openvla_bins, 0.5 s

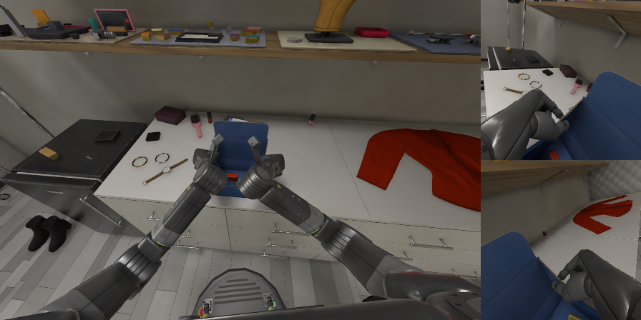R 97 -10 623, -21 -17 96, 97 -19 17, 0, tips 19 41 124, 16 55 127, 7 45 62, -10 43 56, -22 42 51. L -102 -24 636, 35 -13 93, 90 32 -29, 0, tips 18 -42 124, 16 -56 126, 7 -45 62, -10 -43 56, -22 -42 51. Base. Head -5 46. Camera 1406, 0 -68 -74

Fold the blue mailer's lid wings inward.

128 164 134 127 123 122 0 126 127 128 128 128 128 128 128 128 128 128 128 128 128 128 124 164 134 128 135 134 0 127 129 128 128 129 127 128 128 128 128 128 128 128 128 128 128 128 128 128 128
